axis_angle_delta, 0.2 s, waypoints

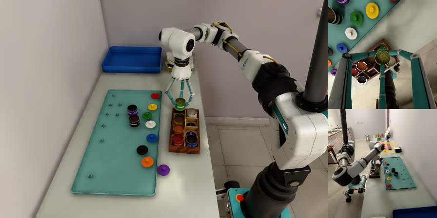R 429 -280 111, -2 -1 -100, -94 -34 2, 42, tips 0 -27 199, 25 14 199, -24 14 199. Base. Camera 482 488 753, 2 -74 -67, -100 -3 0

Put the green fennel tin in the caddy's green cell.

position: 0.1 0.0 -3.1; gripper: 2.7; thumb: 0.0 1.8 -0.4; index: -2.4 -1.5 -0.9; middle: 2.4 -1.4 -0.8
base: 0.0 0.0 0.0
